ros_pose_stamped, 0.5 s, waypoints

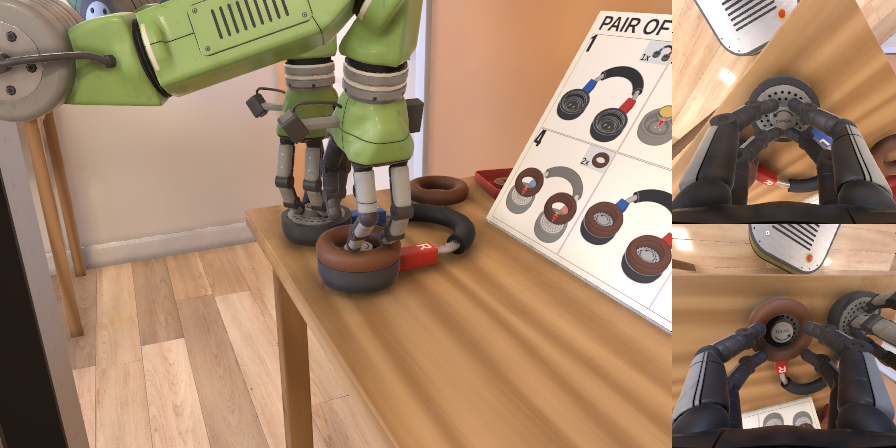R 422 -93 71, -9 23 -97, -39 89 24, 40, tips 19 -27 146, 18 28 147, -18 28 147, -18 -28 147. L 365 37 45, 1 0 -100, 43 90 0, 8, tips 20 11 145, 18 -13 146, -18 -8 146, -18 8 146. Base. Camera 426 -704 317, -5 93 -38, 100 4 -3
right_pose: {position: {x: 0.4219, y: -0.0926, z: 0.0711}, orientation: {x: 0.202, y: -0.972, z: -0.121, w: 0.023}}
right_gripper: {position: 0.0395}
right_thumb: {thumb_x: 0.0188, thumb_y: -0.0273, thumb_z: 0.1464}
right_index: {index_x: 0.0184, index_y: 0.0282, index_z: 0.1466}
right_middle: {middle_x: -0.0184, middle_y: 0.0281, middle_z: 0.1470}
right_ring: {ring_x: -0.0184, ring_y: -0.0277, ring_z: 0.1467}
left_pose: {position: {x: 0.3648, y: 0.0366, z: 0.0454}, orientation: {x: 0.220, y: 0.975, z: 0.002, w: 0.004}}
left_gripper: {position: 0.0083}
left_thumb: {thumb_x: 0.0196, thumb_y: 0.0110, thumb_z: 0.1454}
left_index: {index_x: 0.0184, index_y: -0.0133, index_z: 0.1455}
left_middle: {middle_x: -0.0184, middle_y: -0.0083, middle_z: 0.1458}
left_ring: {ring_x: -0.0184, ring_y: 0.0085, ring_z: 0.1456}
base: {forward: 0.0000, left: 0.0000, turn_left: 0.000}

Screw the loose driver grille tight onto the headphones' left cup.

right_pose: {position: {x: 0.4197, y: -0.0929, z: 0.0643}, orientation: {x: 0.201, y: -0.971, z: -0.127, w: 0.026}}
right_gripper: {position: 0.0460}
right_thumb: {thumb_x: 0.0178, thumb_y: -0.0343, thumb_z: 0.1484}
right_index: {index_x: 0.0184, index_y: 0.0287, index_z: 0.1464}
right_middle: {middle_x: -0.0184, middle_y: 0.0286, middle_z: 0.1470}
right_ring: {ring_x: -0.0184, ring_y: -0.0310, ring_z: 0.1471}
left_pose: {position: {x: 0.3639, y: 0.0379, z: 0.0420}, orientation: {x: 0.698, y: 0.717, z: 0.004, w: -0.001}}
left_gripper: {position: 0.0000}
left_thumb: {thumb_x: 0.0189, thumb_y: 0.0032, thumb_z: 0.1421}
left_index: {index_x: 0.0184, index_y: -0.0022, index_z: 0.1408}
left_middle: {middle_x: -0.0184, middle_y: 0.0041, middle_z: 0.1403}
left_ring: {ring_x: -0.0184, ring_y: -0.0040, ring_z: 0.1399}
base: {forward: 0.0000, left: -0.0001, turn_left: 0.000}
